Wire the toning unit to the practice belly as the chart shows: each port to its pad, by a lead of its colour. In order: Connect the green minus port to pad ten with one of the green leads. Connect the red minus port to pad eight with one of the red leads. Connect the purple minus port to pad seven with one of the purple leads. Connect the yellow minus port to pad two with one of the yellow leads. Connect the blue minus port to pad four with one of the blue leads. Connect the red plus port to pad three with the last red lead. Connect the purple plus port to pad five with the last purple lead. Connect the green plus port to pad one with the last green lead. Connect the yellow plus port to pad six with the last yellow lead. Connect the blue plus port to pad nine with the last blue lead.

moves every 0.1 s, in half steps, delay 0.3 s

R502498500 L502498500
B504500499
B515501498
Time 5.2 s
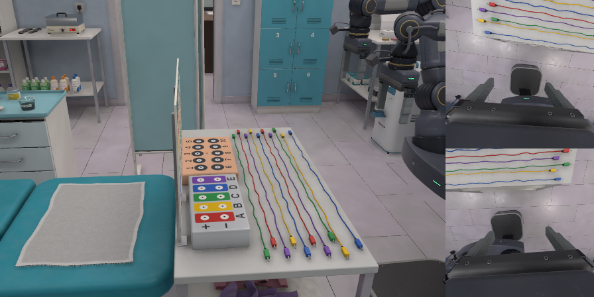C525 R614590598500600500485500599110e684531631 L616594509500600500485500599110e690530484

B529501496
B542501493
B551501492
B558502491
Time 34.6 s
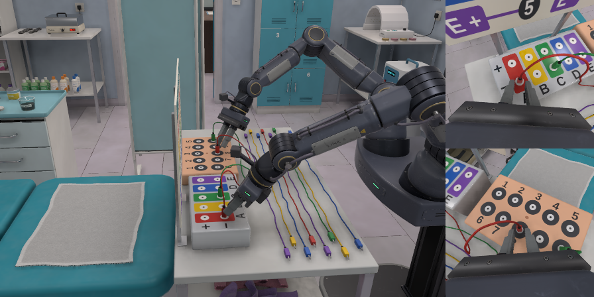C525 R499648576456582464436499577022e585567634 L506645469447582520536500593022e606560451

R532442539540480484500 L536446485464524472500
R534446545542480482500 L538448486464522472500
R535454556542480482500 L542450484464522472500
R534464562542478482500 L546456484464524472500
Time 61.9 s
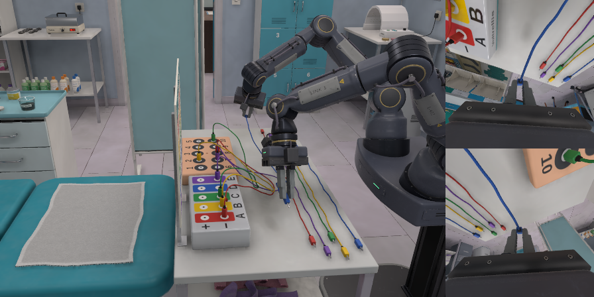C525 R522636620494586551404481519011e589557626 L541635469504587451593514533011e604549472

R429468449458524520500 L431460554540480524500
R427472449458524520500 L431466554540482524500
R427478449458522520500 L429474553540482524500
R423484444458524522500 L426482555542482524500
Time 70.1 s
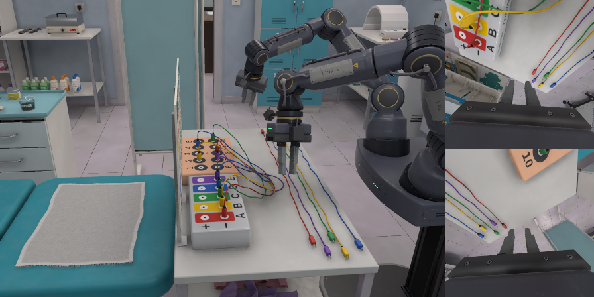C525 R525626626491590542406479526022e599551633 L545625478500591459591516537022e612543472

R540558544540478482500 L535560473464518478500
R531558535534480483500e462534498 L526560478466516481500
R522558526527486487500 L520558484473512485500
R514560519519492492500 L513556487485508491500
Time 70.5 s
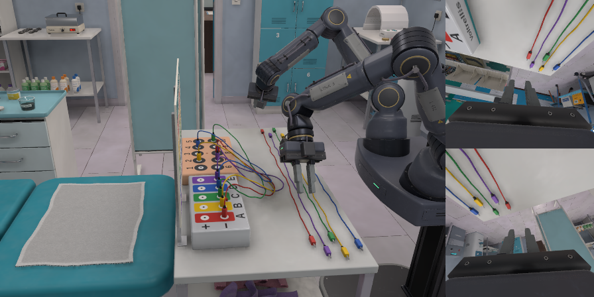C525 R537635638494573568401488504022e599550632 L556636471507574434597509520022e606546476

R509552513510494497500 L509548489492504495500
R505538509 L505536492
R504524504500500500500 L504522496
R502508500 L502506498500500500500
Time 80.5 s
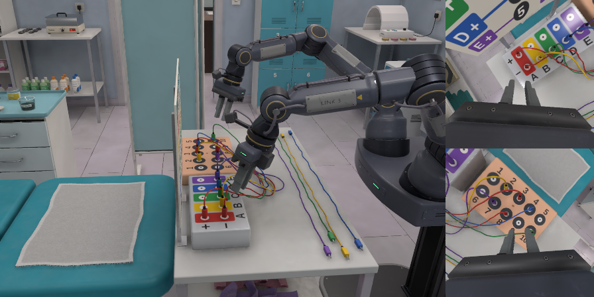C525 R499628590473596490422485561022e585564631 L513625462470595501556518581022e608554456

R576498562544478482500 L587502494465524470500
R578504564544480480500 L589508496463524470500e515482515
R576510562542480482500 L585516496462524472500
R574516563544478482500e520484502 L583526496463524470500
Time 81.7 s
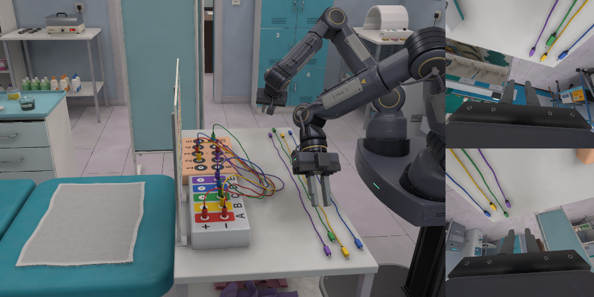C525 R545636629494571570400491501022e598551630 L564637457508571430597510521022e611545469

R509546513 L509544493
R505532507 L507530495
R502516502 L504514496
hold
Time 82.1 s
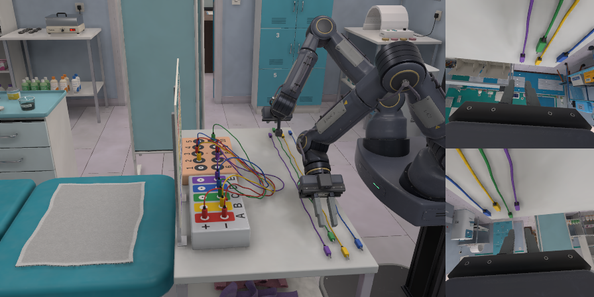C525 R550650635492558581400500490022e588558629 L568650456508558419600501510022e599553473

hold
R502498500
R502500502 L502502500
R499514508 L503516494
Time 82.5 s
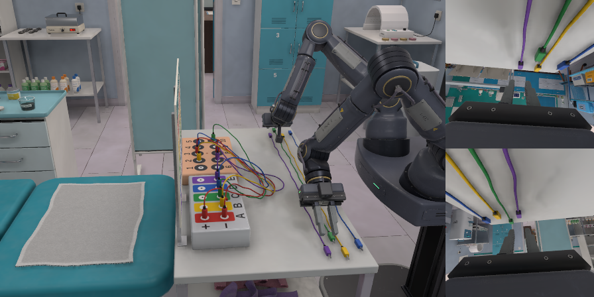C525 R550654636492557582400499490022e586561629 L569654455508557418600501510022e597555473

R499530512500500498500 L501530488
R499538512500498498500 L501538488500500498500
R499538508 L503538492
R502528504e485526507 L502528496
R502516500 L502518500
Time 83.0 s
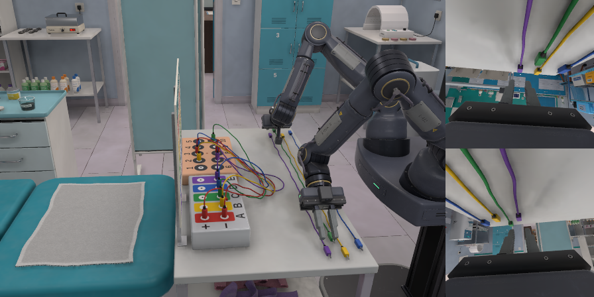C525 R550658638492557582400500490022e585563629 L569658454508558419600500510022e595558473

R502508500 L502508500
hold
hold
R502498498500500500478 L502498500500500500478
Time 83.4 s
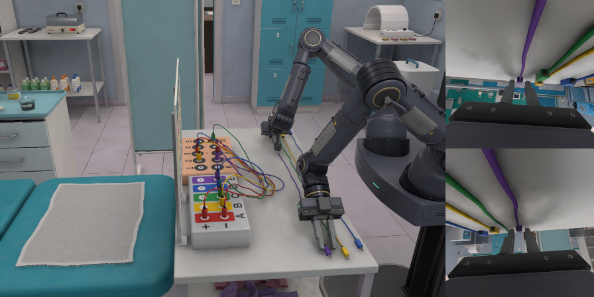C525 R550664639492557581401500490022e582568630 L569664453508557419600500510022e591562473

hold
hold
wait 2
R502498500
hold
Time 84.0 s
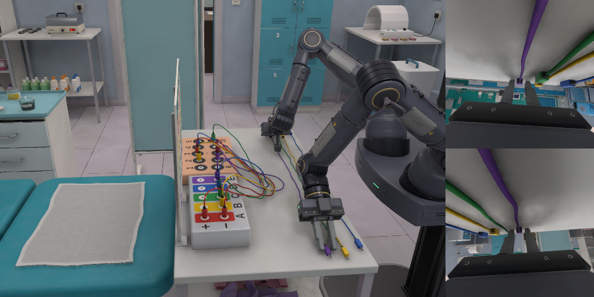C525 R550665639492557581401501489015e581569630 L569664453508557419600500510022e591562473

hold
R499476490 L497474512
R496452482498502502500 L490448523502498502500e524470500
R487432473489508507500 L476428536511494507500e539456496
R477426468479514512500 L464422543521490512500e547452492
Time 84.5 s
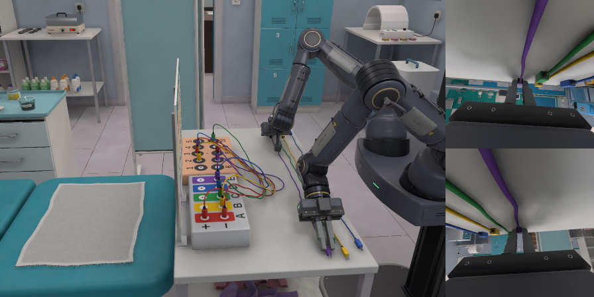C525 R550664639492557581401501490011e581569630 L569664453508557419600499510011e591562473

R461424464466518517500 L449420551531486517500e547456488
R447428465460524520500 L437424554536484520500
R435434466458526520500 L426430555540484522500
R427438465458526522500 L418436556542482522500
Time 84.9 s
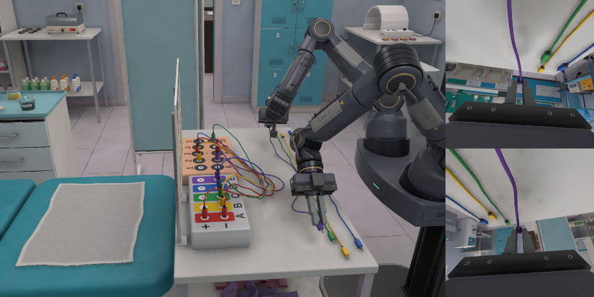C525 R545650632493566575400493497011e588560630 L562648462508567426599505515011e599554472

R423446464458526522500 L416444556542482522500
R421454466458526522500e491514511 L414450556540482524500
R415458466458526524500e483524510 L410454558542482524500
R415464468458524522500 L408460557542484522500
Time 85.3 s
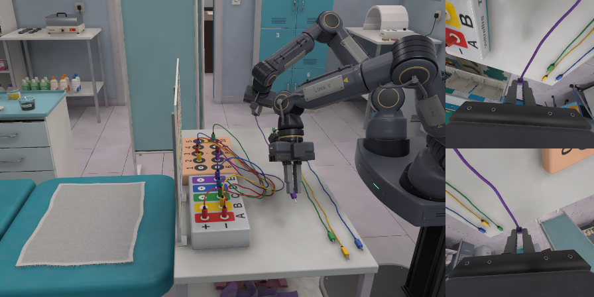C525 R531636624494585552404480521011e595554632 L545634474505587451594513531011e605548470

R415468466458524522500 L408466556540484522500
R411472463456526524500 L406470561542482524500
R411480461458526524500 L406478561542482524500
R413488460460526522500 L406484561540482524500
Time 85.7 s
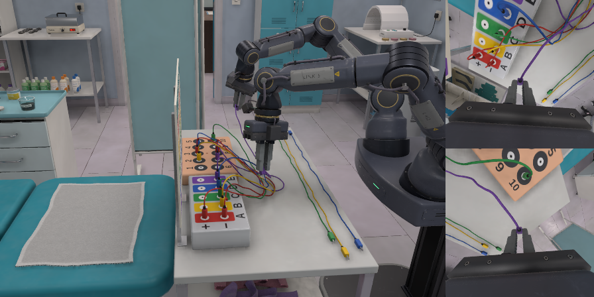C525 R512627617486596524414477546011e592558634 L525624487493598480586516548011e602552470

R410498457458526522500 L402494563542482524500
R412510457458526522500 L402504563542482524500
R417530460458526524500e467562505 L404522561542482524500
R427550463458524524500 L412542558540482522500
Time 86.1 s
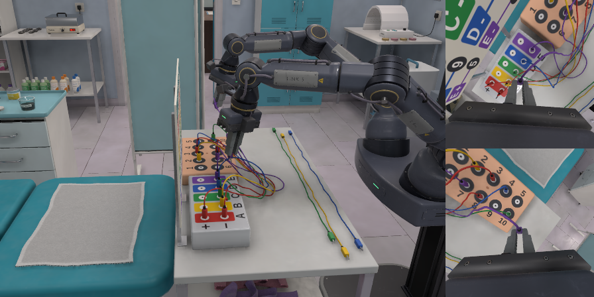C525 R492623609472596497429482568011e585566632 L504619501478597508576512563011e594560472

R452572473466520519500 L433568548531486517500
R480584482479514512500 L458586536521490512500e475564492
R507574491489506507500 L492582521511494507500
R526556497 L519566512
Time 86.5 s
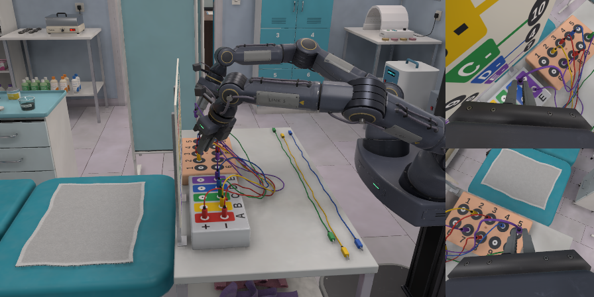C525 R474631601455586475446496584011e578578633 L484626513461586532566502575011e584572475

R530534499 L532544505
R524518500 L528524503
R514508499 L516512500
R508502499
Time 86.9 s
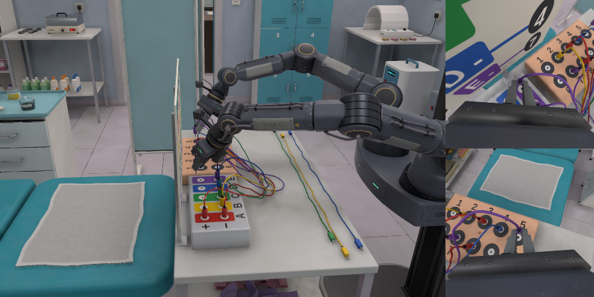C525 R476646599450582471449500586011e579584639 L482642518456582536563500578011e582580472

hold
hold
R502504498 L504502500
R500508498 L504508500
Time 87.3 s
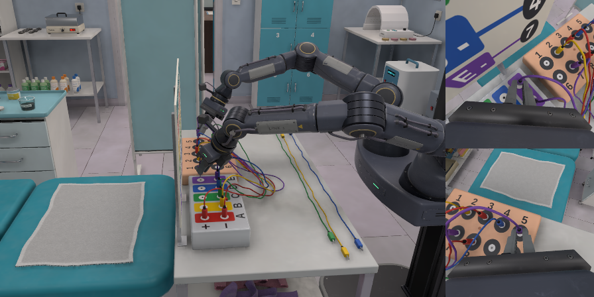C525 R478648599450582471449500586011e580583640 L485644518456582536563500577011e583579469

R500510498 L504510498
R502510498 L504510498
R504510500 L504512498
R504512500 L504512498
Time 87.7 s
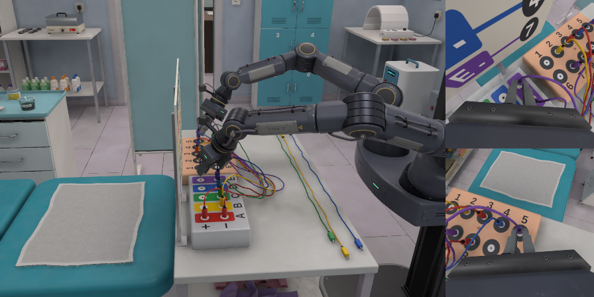C525 R478649599450582471449500586011e580584640 L485645518456582536563500577011e583580469

R502512500 L504512500500502500500
hold
R502504500
hold
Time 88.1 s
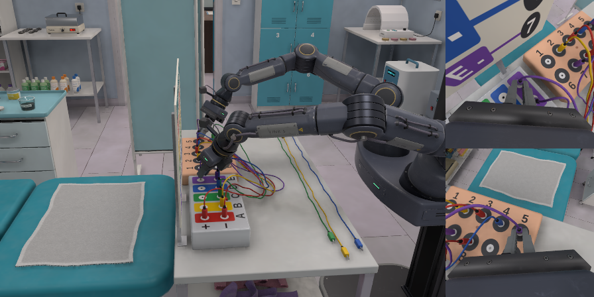C525 R478651599450581470449500586011e580584641 L485647517455582536563500578011e583580469

hold
R502510500 L504512500
R502520500 L504522500
R502528500 L504528500
R502532500 L506532501
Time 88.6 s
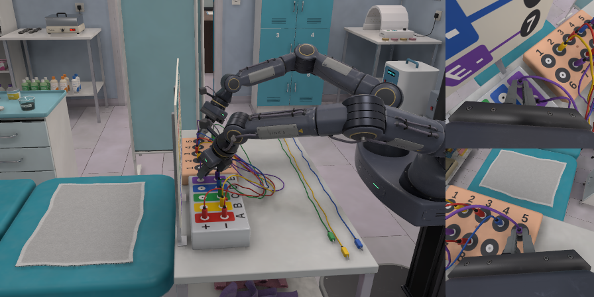C525 R478651599450582470449500586011e580585641 L485647517455582537564500577011e583581468

R502528500
hold
hold
R502512500 L504510500
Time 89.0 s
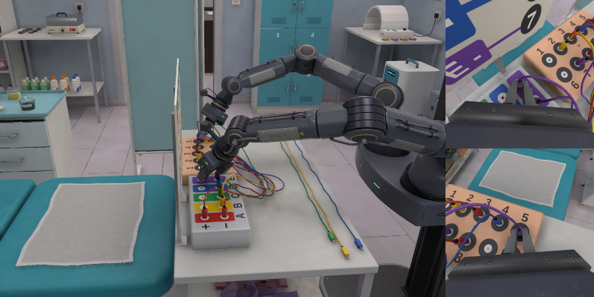C525 R478653599449580470449500586011e580586641 L485649517454580537563501577011e583582468

R500500500 L502500502
R500496500 L502496502
R500494500 L502494502
hold
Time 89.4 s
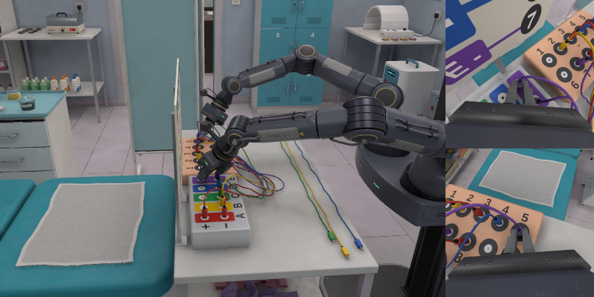C525 R478653599449581470449500586011e579586641 L485649517455581537564500577011e583582468

hold
R500494498500500500511 L502494500500500500511
hold
hold
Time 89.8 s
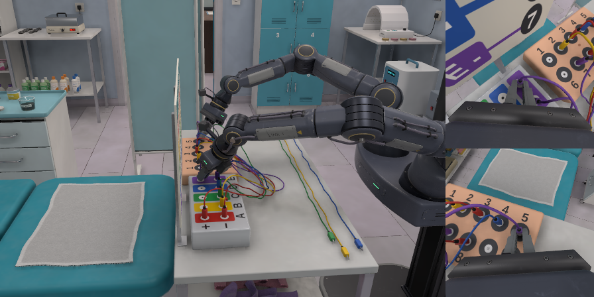C525 R478653599451582471449500586011e579586640 L485649518456582536564500577011e582582469

hold
hold
L504502498
R510488503e505502509 L511490493
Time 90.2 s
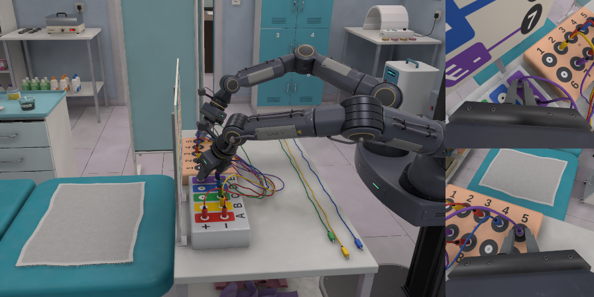C525 R478653599451582471449500586022e579585640 L485649518456582536564500577020e582581469

R521468510 L522468484
R534444521504498498500 L535442473496502500500
R546428526513492495500 L545426466488504495500
R555424531523486488500 L556422461479508488500
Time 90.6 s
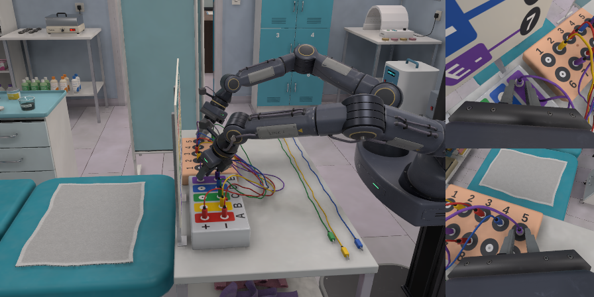C525 R479651600451582470449500586022e580585641 L486647517456582536564500577022e583580469

R561428536534480483500 L566428458468514481500
R567438539540476480500 L577440455462518478500
R574450543542476478500 L587454454460518478500
R580462548540476478500 L593472455460518478500e531458509
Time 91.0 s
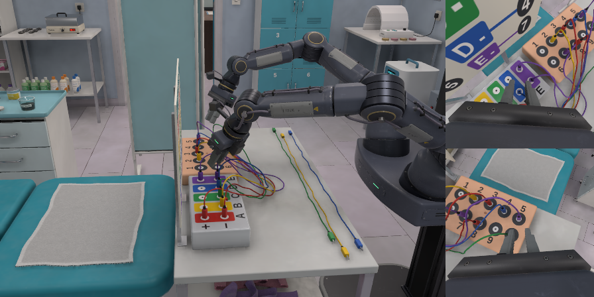C525 R489636606458588478443493582022e587574643 L496632509462588528567505574022e591568465

R584472550542474478500 L597480457458518476500e531462507
R586482550542474478500e529466495 L599488457458518476500e529464509
R586488550542476476500e529468495 L599494457458518478500
R586496550542476478500e529470493 L597502457460516478500
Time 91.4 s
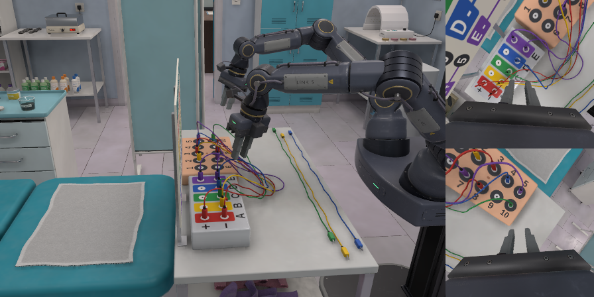C525 R504626616474596500427480566022e593562640 L515623500479598505578514561022e599556468

R586500548542474478500e531470493 L597506457458516478500
R584506550542476478500e529474495 L594512459458518478500
R582512550542476478500 L594518459460518476500
R580520548542476478500 L592524459460516476500
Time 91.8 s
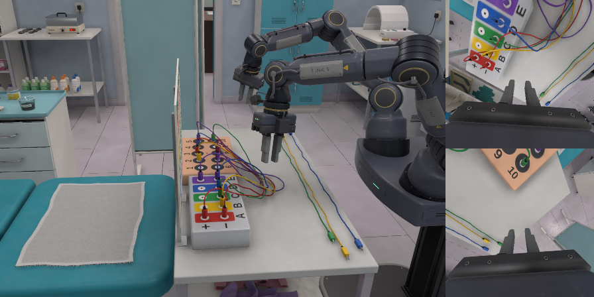C525 R523624627487595527413476543022e601554639 L535623491494597477587517546022e606548469

R574528545540476478500 L588532460460516478500
R570538545540476478500 L582542462458518478500
R566550545542476478500 L578552463458518478500
R553558537540476482500 L565558468462516480500
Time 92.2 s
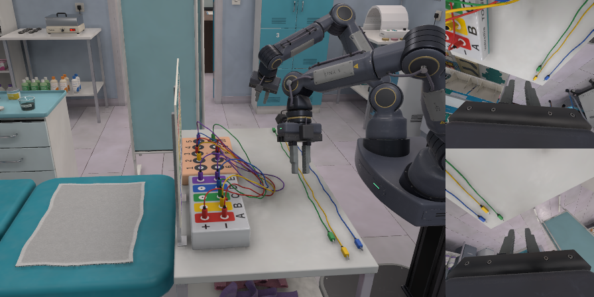C525 R540628637494584553404481519022e608548638 L555627482504586449595513530022e611543471

R539562530536478483500e453538506 L553564471466514481500
R526560525525484486500 L537566475475510486500
R518562520517492492500 L524566480485506491500
R513552511509496495500 L515554487492504495500e459540506
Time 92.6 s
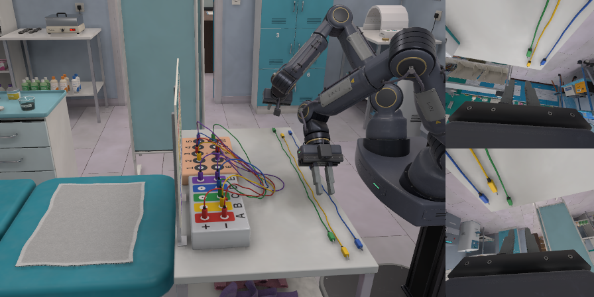C525 R552640646493566575400493497022e605549637 L570639474508566425599505514022e607545476

R507538507 L511542491
R504522504 L507524495
L502510496
hold
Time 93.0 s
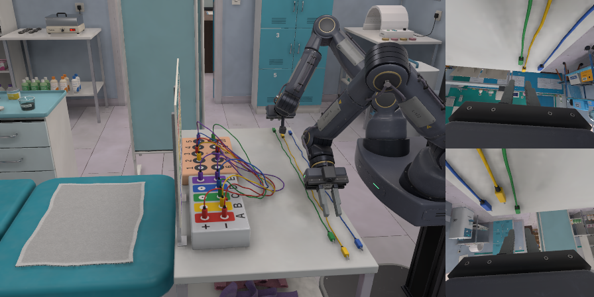C525 R555652650492557582400500490022e596558639 L575652471508557418600500509022e596554480

hold
L502498500
R502508502 L500508496
R501524510500498500500 L501524488
R501536514 L499536486500502500500
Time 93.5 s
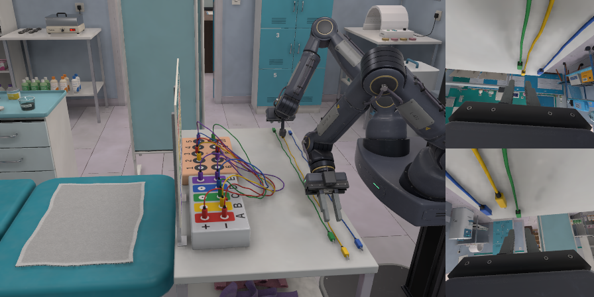C525 R555654651492558581400500490022e594560639 L575654470508557418600500509022e594556479

R501540510500498502500 L499538490500504500500
R502534504 L501532494
R502522500 L502524496
R502512500e491516505 L502514498
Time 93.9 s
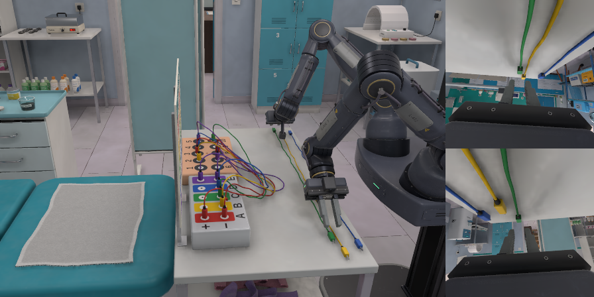C525 R555659652492558581401501489022e592563640 L575659468507557418600500509022e592559479

R502504500e497510506
L502500500
hold
R502498498500500500478 L502500500502500502478
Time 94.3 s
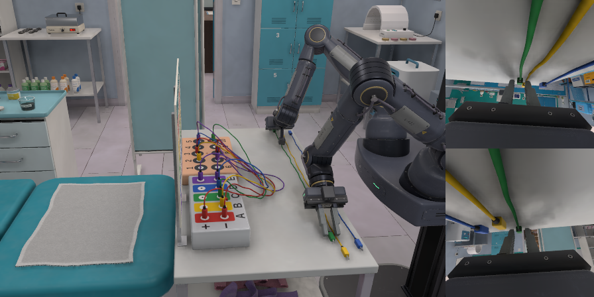C525 R555664653491558581401500489022e589567641 L575664467507557418600500508022e589563480

hold
L502500500500500500500
hold
hold
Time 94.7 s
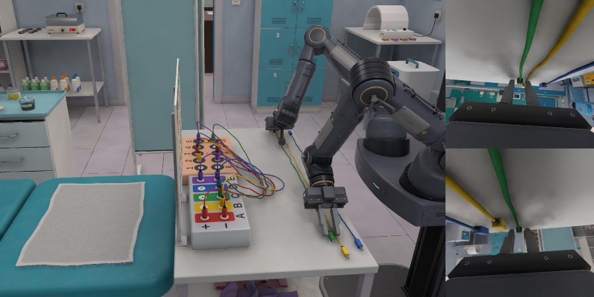C525 R555665653491558581401500489021e590567641 L575664467506557418600500508022e589563480

hold
hold
hold
hold
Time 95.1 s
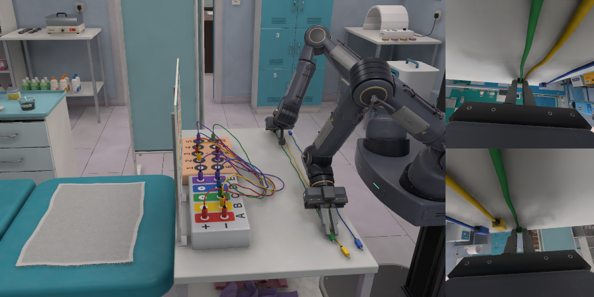C525 R555665653491558581401500489011e589567641 L575664468507557418600500508011e589563480

hold
R499474486 L497478508
R495448469 L493456515502500502500
R485428450492504503500 L482434520509496507500
R472422437481508506500 L470426523517490510500
R455422419467514509500e529460489 L451420525529484517500e556452465
R441424406457518512500e523472492 L433418526538480524500
